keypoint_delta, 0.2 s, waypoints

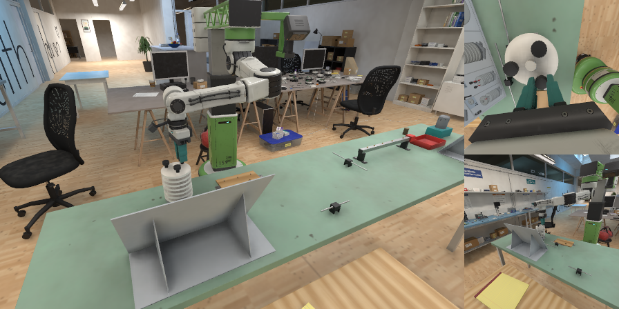R -192 420 802, 1 100 0, -53 0 85, 23. Base. Camera 616, 0 45 89, 100 0 0

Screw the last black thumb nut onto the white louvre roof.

R501500500508501487492501512 B500500500
